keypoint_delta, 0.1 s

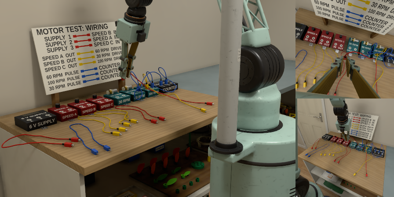R -105 317 1543, -21 94 25, 64 -7 77, 12. Camera 489, -1 27 96, 100 2 0

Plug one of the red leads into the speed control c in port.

R460508490482488522468491504
